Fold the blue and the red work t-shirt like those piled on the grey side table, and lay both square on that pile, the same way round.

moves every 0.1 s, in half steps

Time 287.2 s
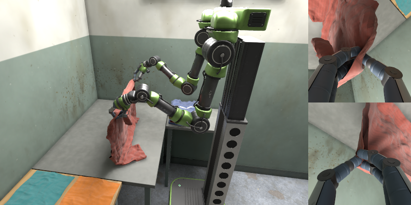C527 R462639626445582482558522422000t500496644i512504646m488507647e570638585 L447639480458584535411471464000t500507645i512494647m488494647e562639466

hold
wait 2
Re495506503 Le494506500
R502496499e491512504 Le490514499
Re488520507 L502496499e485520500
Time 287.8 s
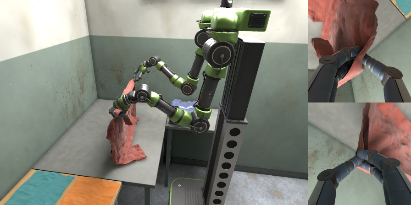C527 R463639626445581482558522422000t500496644i512504646m488507647e570638585 L447639480458584535411471464000t500507645i512494647m488494647e562640466

Re483524508 Le479526500
Re480530511 Le475532499
Re478534512 Le473536501
Re475538514 Le469540500
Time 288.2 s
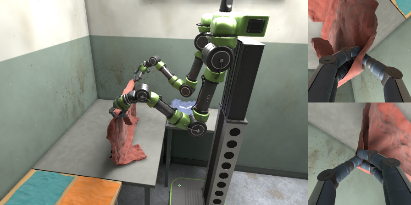C527 R462638626445581482558523422000t500496644i512504646m488507647e567643586 L447639480458584535411471464000t500507645i512494647m488494647e559644466

Re471542515 Le465544500
Re468544518 Le461548499
Re465546519 Le456548500
Re464546519 Le454548500
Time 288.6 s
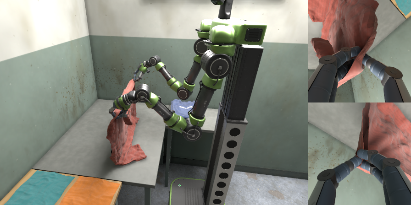C527 R462638626445581482558522422000t500496644i512504646m488507647e563650588 L447638480458584535411471464000t500507645i512494647m488494647e553651466

Re463544521 Le452548499
Re461544520 Le452546499
Re461542522 Le450544500
Re461542522 Le448544500
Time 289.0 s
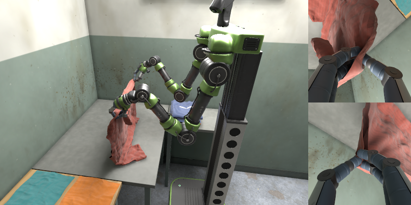C527 R462638626445582482558522422000t500496644i512504646m488507647e558657591 L447638480458584535411471464000t500507645i512494647m488494647e547659466

Re459540522 Le448542500
Re459538522 Le448540500
Re461536522 L502498499e450536500
R502498501e464530519 Le454532500
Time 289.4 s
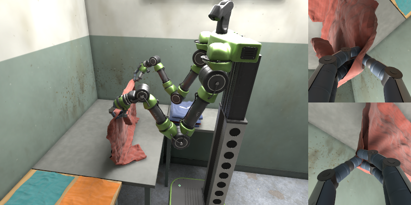C527 R462638626445582482558522422000t500496644i512504646m488507647e552663595 L447638480458584535411471464000t500507645i512494647m488494647e539665466

Re468526518 Le459528499
Re473522513 Le465522500
Re478516511 L502500499e473518501
R502500499 Le479512500
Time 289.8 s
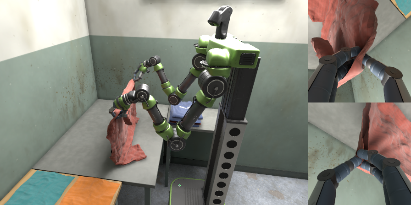C527 R462638626445581482558522422000t500496644i512504646m488507647e548667597 L447639480458584535411471464000t500507645i512494647m488494647e533669466

hold
hold
hold
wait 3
R498504501 L498504499
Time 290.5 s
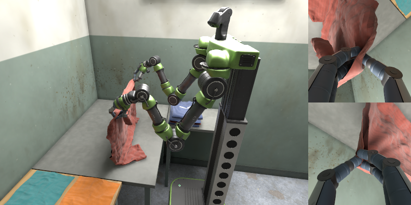C527 R462639626445582482558522422000t500496644i512504646m488507647e547668598 L447639480458584535411471464000t500507645i512494647m488494647e532670466

R491510502 L492510500
R482518503501500498500 L485518502499500498500
R476522504503500497500 L479524502
R472528504503498497500 L472528503497500495500
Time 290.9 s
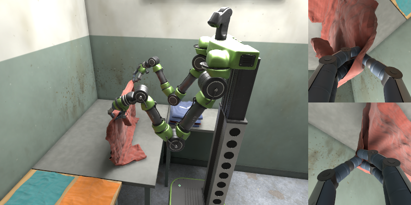C527 R460641626446582483558522422000t500496644i512504646m488507647e547668597 L445641480459584535411471465000t500507645i512494647m488494647e532670466

R465532505503498497500 L468532503
R463538506503498497500 L463538504497500495500
R459540505503500497500 L461542506495500495500
R455546506504500495500 L457546505495502495500
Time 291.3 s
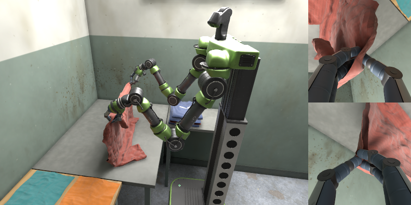C527 R454647627447583483560522423000t500496644i512504646m488507647e546667597 L439647481461586534410473465000t500507645i512494647m488494647e532670467

R448548506504498495500 L453548505495502495500
R446552508504498495500 L450552507495502495500
R443554509504498495500 L448554506495500495500
R442556508504498495500 L446554508495500495500
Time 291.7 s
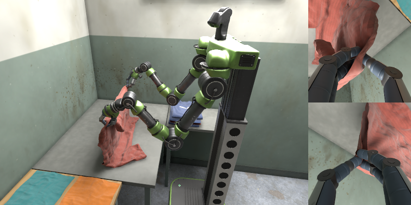C527 R446655629450585484561521424000t500496644i512504646m488507647e544667596 L431655482465588532409476467000t500507645i512494647m488494647e530669468

R440556508504498495500 L444556507495500495500
R440556508504498495500 L444556507495500495500
R440558508505498495500 L444558507496500493500
R442558508505498495500 L444558507496500493500
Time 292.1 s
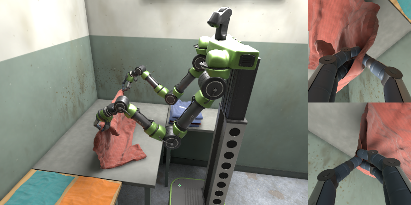C527 R436664630454587485563520425000t500496644i512504646m488507647e540665596 L422664484468590530408478468000t500506645i512494647m488494647e527668469

R442556507505498495500 L444556507495500495500
R444554507504498495500 L448554506495500495500
R446552508504500495500 L450552507495500495500
R448550508504500495500 L453548505495500495500
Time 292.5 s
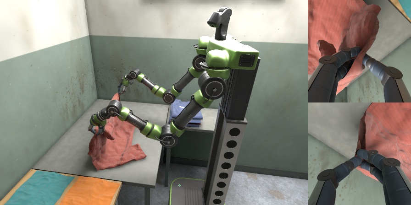C527 R426673632456589486564520426000t500496644i512504646m488507646e536662596 L414673485472592527407481468000t500506645i512494647m488494647e522665470

R450546507504498495500 L455546506495500495500
R455542506 L457542505
R459538505503498497500 L462540504497500495500
R465534505 L466534503497502497500
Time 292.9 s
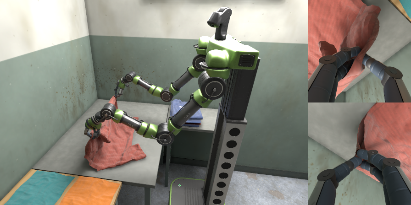C527 R419681633459590487566519427000t500496644i512504646m488507646e531658597 L406680486475593525406483469000t500506645i512494647m488494647e518662471

R470528504503500497500 L472530503497502497500
R474524503 L476524504497500497500
R481520503 L481520503
R487512503
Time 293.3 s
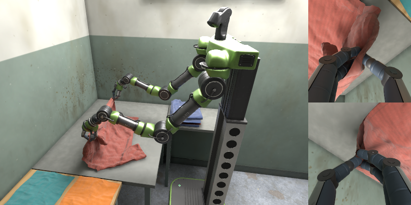C527 R414685634461591488566519427000t500496644i512504646m488507646e527655598 L402685487477594524406485470000t500506645i512494647m488494647e515660471

hold
hold
R502498499
hold
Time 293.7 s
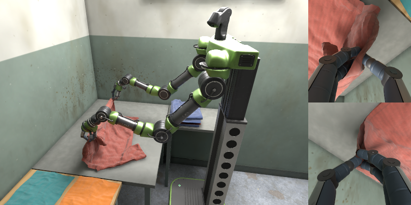C527 R413686634461591488566519427000t500496644i512504646m488507646e527655598 L401686487477594524406485469000t500506645i512494647m488494647e514659471

hold
hold
hold
hold
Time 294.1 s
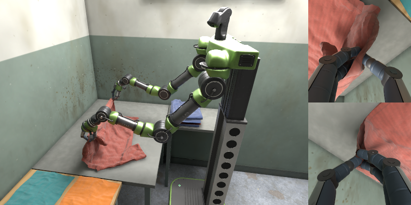C527 R413686634460591488566519427000t500496644i512504646m488507646e527655598 L401686487477594524406485469000t500506645i512494647m488494647e514659471

hold
hold
hold
hold
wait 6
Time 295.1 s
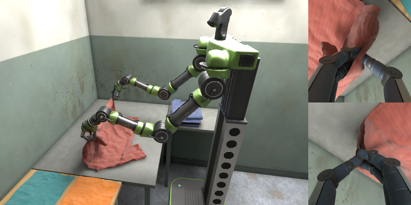C527 R413686634460591488566519427000t500496644i512504646m488507646e527655598 L401686487477594524406485469000t500506645i512494647m488494647e514659471

R506498500 L505498497 B502500500
R511498499 L509498496 B503500500
R513498497 L513500497 B505500500
R516498496 L516500496 B506499500
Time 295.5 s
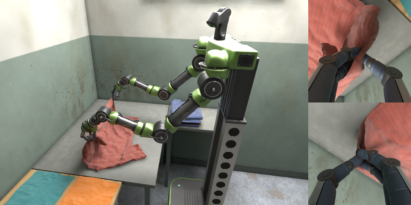C527 R413686634460591488566519427000t500496644i512504646m488507646e526655598 L401686487477594524406485469000t500506645i512494647m488494647e514660471

R520498495 L520498495 B508499500
R524498496 L524498494 B509499500
R528498496 L529498494 B511500500
R533496495 L533498493 B512499500
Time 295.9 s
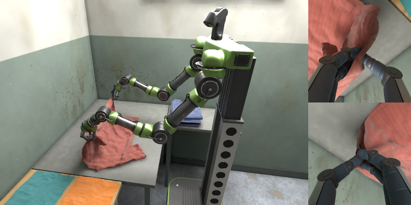C527 R412686634460591488566519427000t500496644i512504646m488507646e525657598 L400686487477594524406484469000t500506645i512494647m488494647e513662472

R535498493 L533498493 B513499500
R537498494 L538500492 B513499500
R541498495 L540498492 B514499500
R541498493 L544498492 B515499501
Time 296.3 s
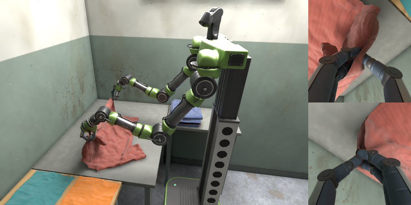C527 R412686634460591488566519427000t500496644i512504646m488507646e524661598 L400686487477594524406484469000t500506645i512494647m488494647e511665472

R544498492 L544498492 B517499501
R544498492 L544498490 B517499500
R546500490 L544500490 B517499500
R548498491 L546498490 B517499500
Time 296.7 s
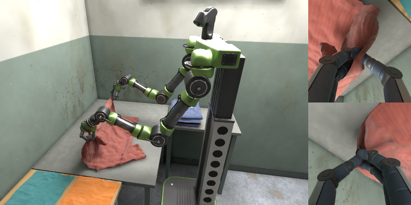C527 R411686634460591488566519427000t500496644i512504646m488507646e522665598 L400686487477594524406485469000t500506645i512494647m488494647e510668473

R548498491 L548498491 B517499500
R548498491 L548498491 B517499500
R546498490 L546498490 B517499500
R546498492 L544498490 B516499500
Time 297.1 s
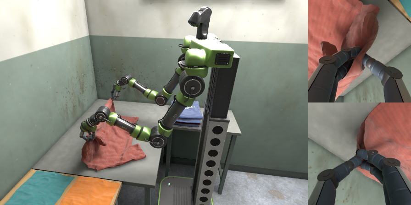C527 R411686634460591488566519427000t500496644i512504646m488507646e521668597 L400686487476594524406484469000t500506645i512494647m488494647e508671474

R544498492 L544498490 B515499500
R544498492 L544500492 B515499501
R541496493 L542498491 B515499501
R537498494 L538498492 B513499500
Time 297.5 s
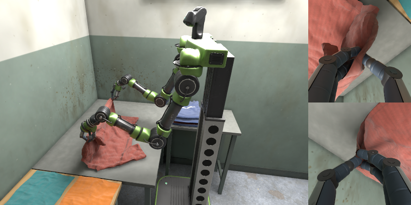C527 R411686633460591488566519427000t500496644i512504646m488507646e519671597 L400686487476594524406484469000t500506645i512494647m488494647e508673474

R535498495 L535498493 B512499500
R533500495 L533498495 B511499500
R531498494 L531498494 B510499500
R526498495 L526498495 B508500500
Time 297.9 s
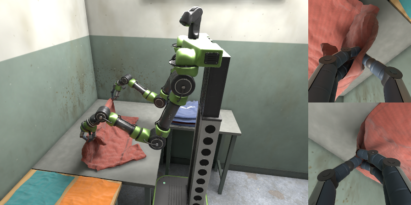C527 R411686634460591488566519427000t500496644i512504646m488507646e518672596 L400686487477594524406484469000t500506645i512494647m488494647e507674475

R522498496 L523498494 B507500500
R518496495 L518498495 B506500500
R514498496 L514498496
R511500499 B502500500
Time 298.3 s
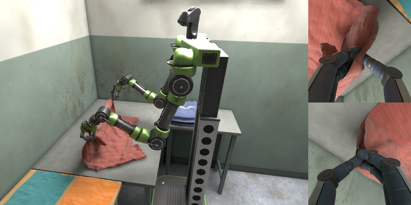C527 R412686633461591488566519427000t500496644i512504646m488507646e518673596 L400686486477594524406485469000t500506645i512494647m488494647e507675475

hold
L506498500
R502498499
hold
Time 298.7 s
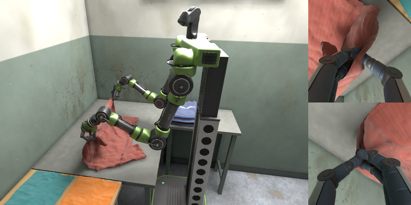C527 R412686633460591488566519427000t500496644i512504646m488507646e519674596 L401686487477594524406485469000t500506645i512494647m488494647e507675475

hold
hold
hold
hold
R498502501 L496502499
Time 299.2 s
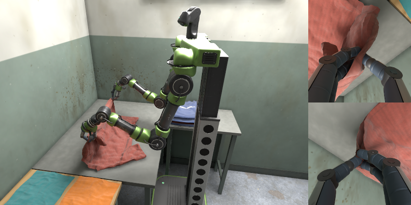C527 R412686633461591488566519427000t500496644i512504646m488507646e518674596 L401686487477594524406485469000t500506645i512494647m488494647e507675475

R491506502 L489508501
R483512501 L483514501498500499500
R479518502 L476518504499500498500
R472522504502500501500 L470522504497500497500
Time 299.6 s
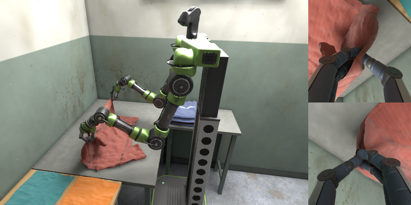C527 R409688634461591488566519427000t500496644i512504646m488507646e517673596 L398688487478595523406485469000t500506645i512494647m488494647e506675475

R469524506 L465524505497500497500
R463528506502498501500 L462528504497500497500
R460530508 L457532505497500497500
R457534506502498501500 L453536505497500497500
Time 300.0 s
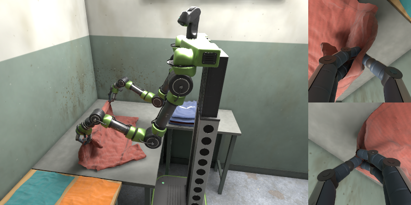C527 R403693635461591488567519428000t500496644i512504646m488507646e514672597 L391693488479596521406487470000t500506645i512494647m488494647e501673476

R452536507 L450540507496500499500
R450540507504498499500 L448542506496500499500
R448540508 L446544506494500498500
R446542508 L445546505
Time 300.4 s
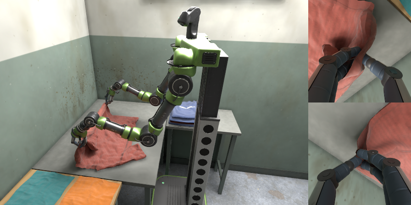C527 R395699636461592489568520429000t500496644i512504646m488507646e509669598 L383700489481596519405487470000t500506645i512494647m488494647e495671477

R444542507502498501500 L445548505494500498500
R444544507 L444550507
R442544507504498501500 L444550507496500501500
R444544507503498503500 L446550506496500501500
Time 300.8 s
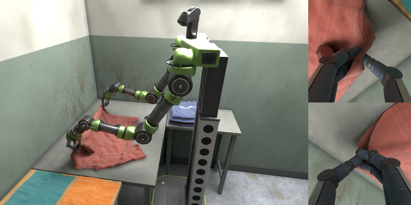C527 R386707637462592490568521430000t500496644i512504646m488507646e502665600 L374708490482597517405487471000t500506645i512494647m488494647e488667478

R444542507503498503500 L448548506496500501500
R446540506503498503500 L449548504495502503500
R448538506503498503500 L451548505495502503500
R453538505503498505500 L455546504495502503500
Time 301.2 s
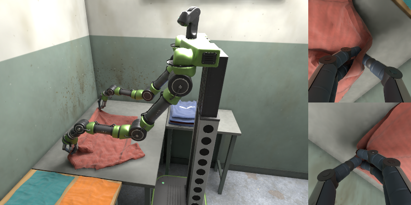C527 R377713638461591490569523431000t500496644i512504646m488507646e494660602 L365716491481597514405486472000t500506645i512494647m488494647e480662479

R455536506503498505500 L457542505
R459532505503500505500 L462538504496502501500
R461528506503500505500 L466536503
R467524505503500505500 L470532502498502501500
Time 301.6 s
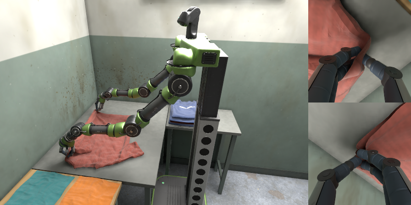C527 R370719639458590491569525432000t500496644i512504646m488507646e486653604 L359723492481597513405485473000t500506645i512494647m488494647e472656480

R472522503 L475528501498502501500
R479518502503498503500 L479524500
R483512501 L483518501
R490506499501498502500
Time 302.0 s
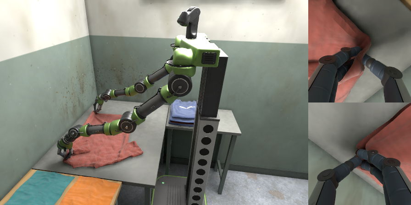C527 R366723640457590492569527433000t500496644i512504646m488507646e479645607 L355727493481597512405485474000t500506645i512494647m488494647e466650481

hold
hold
L502498499
hold
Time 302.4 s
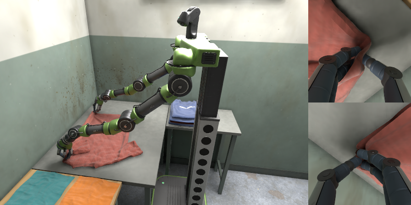C527 R365723640457590492569527433000t500496644i512504646m488507646e476641607 L355727493481597512405484474000t500506645i512494647m488494647e464648481

hold
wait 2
Rt500527482i500478487m500477487 Lt500470481i500525486m500524486
R506494500501500502500t500514490i500490493m500489493 Lt500483489i500512492m500512492
Rt500490499i500511499m500509499 Lt500508498i500490498m500490498
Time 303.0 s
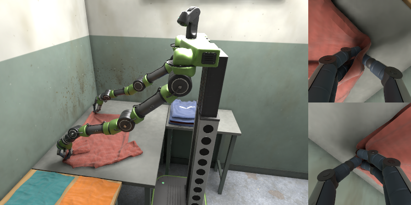C527 R365723640456590492569528433000t500496644i512504646m488508646e476641607 L354727493481597512405484474000t500506645i512494647m488494647e464648481

Rt500475501i500525501m500522500 L502496499t500524500i500478499m500478499
R506494500499500502500t500471502i500525501m500524501 Lt500527501i500474500m500474500
R507496498499500502500i500521501 L500496500i500480501m500480501
R505496497t500491500i500509500m500507500 L500496500t500508500i500491500m500491500
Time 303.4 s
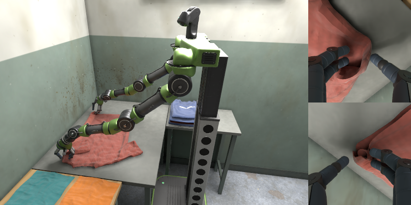C527 R365723640455589492569528433043t500469645i512528646m488529647e477642607 L354727493481597512405484474042t500531645i512471646m488471646e464647481

R505494497501500504500t500499500i500502500 L500494500t500501500i500498500m500498500
R504494499 L500494500
R504494499
R502492499 L500494500
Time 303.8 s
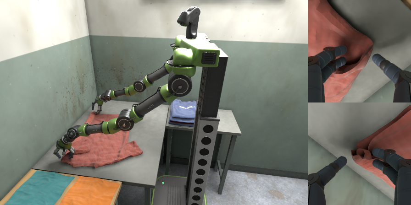C527 R364723640454588493568530433046t500468645i512531646m488531647e477642607 L353727493481597512405484474046t500532645i512469646m488469646e463646482

R502492499 L500494500
R502492499 L498494499
R502492499 L496492499
R498484499 L496484499
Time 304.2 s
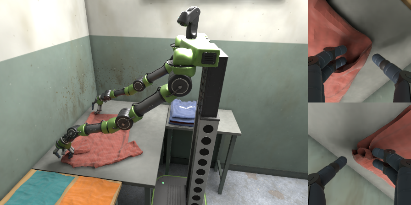C527 R364723640454588493568530433046t500468645i512531646m488531646e476641607 L353727493481597512405484474046t500532645i512469646m488469646e461645482

R496476499 L494476498
R494466500 L494466500500498500500
R492458500 L492458500
R492450500 L494452500500496500500
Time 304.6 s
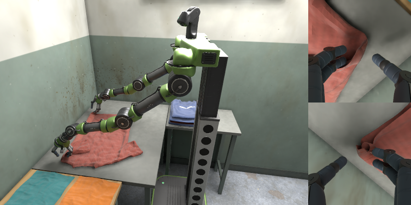C527 R362719641454588493568530433046t500468645i512531646m488531646e475640607 L351723493481597512405484473046t500532645i512469646m488469646e461644482

R492446498 L496448501500496500500
R498446499 L500446500500494500500
R502446499 L502446499
R511448499 L507446496501496498500
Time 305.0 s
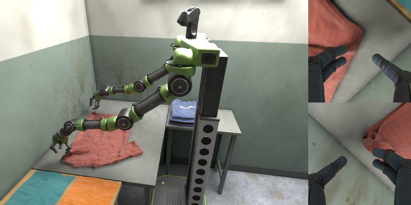C527 R360711641454588493568530433046t500468645i512531646m488531646e478643607 L350715493480597511406484471046t500532645i512469646m488469646e462646482

R517448499501500496500 L514446496501496498500
R527448499502500494500 L521446493499496496500
R534446499502500492500 L527444491499494496500
R542448497503500488500 L532442488498494493500
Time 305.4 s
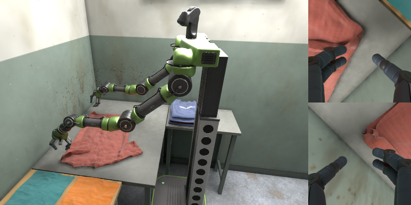C527 R363704641456590493569529433046t500468645i512531646m488531646e482649605 L352707492482598511406486469045t500532645i512469646m488469646e465649482

R548446499504500487500 L539444486498494493500
R557446497504500485500 L544442485496494491500
R561446498504498485500 L548442484496494491500
R565446498505498483500 L550442483496496491500
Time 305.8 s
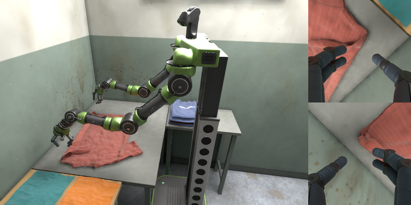C527 R371696641463593495571525434046t500468645i512531646m488531646e487654604 L358698490485599508407489466045t500532645i512469646m488469646e469653481

R569448499503498482500 L553442482496496491500
R573446498504498480500 L557442481494494490500
R575448498504498480500 L558442479494494490500
R577448499506498479500 L562444480495494488500
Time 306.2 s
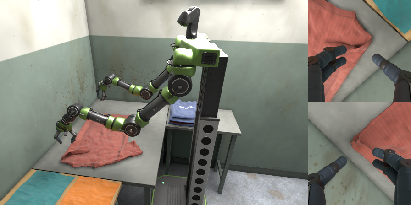C527 R382688640472596497573519435046t500468645i512531646m488531646e491657603 L366689487490599506407493463045t500532645i512469646m488469646e472656481

R580450498506500479500 L562444480495494488500
R580450498506500479500 L562446478495494488500
R580450498504500480500 L562446478495494488500
R580452498504498480500 L562448478494496490500
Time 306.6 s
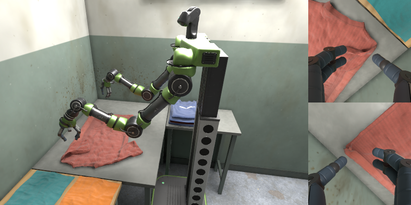C527 R394680640482598500575513436046t500468645i512531646m488531646e494660602 L376681484495600503408497460045t500532645i512469646m488469646e475658480

R575456498504498480500 L559450481494496490500
R555468497 L544464485
hold
R515492498 L512492495
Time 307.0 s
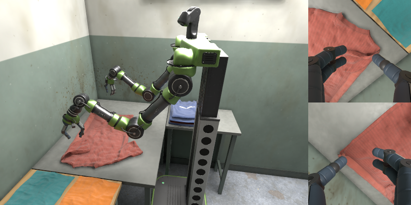C527 R404675640490600501577508436046t500468645i512531646m488531646e495661602 L383675481499600500409499459045t500532645i512469646m488469646e476659480

hold
hold
hold
hold
hold
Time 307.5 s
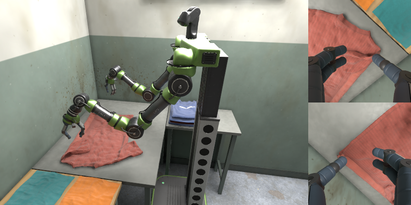C527 R404675640491600501577508436046t500468645i512531646m488531646e495661602 L383675481500600500409500459045t500532645i512469646m488469646e476659480

R500498500
hold
hold
R502498501 L502498501
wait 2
